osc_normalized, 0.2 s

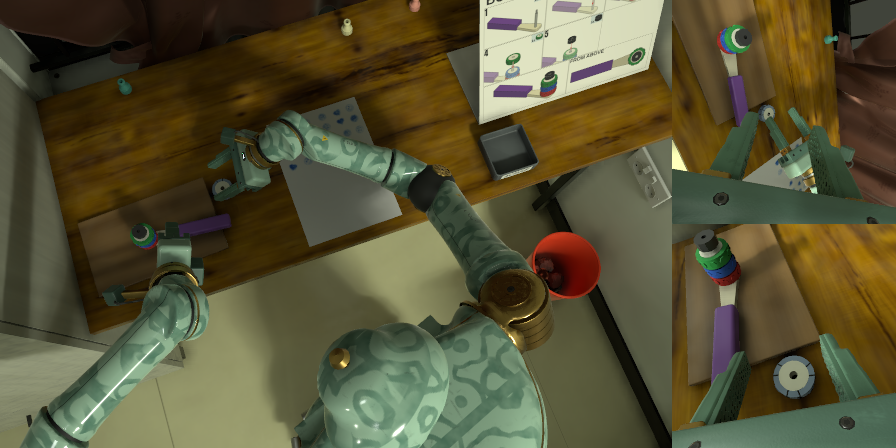R 652 -21 67, 32 70 -64, 91 -42 -1, 63. L 530 118 258, 68 -20 -71, 49 -59 64, 45. Base. Camera 167 58 1223, 22 -17 -96, -63 -78 0

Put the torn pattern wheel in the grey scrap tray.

[-0.001, -0.005, -0.047, 0.000, 0.000, 0.000, -0.14, 0.000, 0.000, 0.000, 0.000, 0.000, 0.000, 0.18, 0.000, 0.000, 0.000]
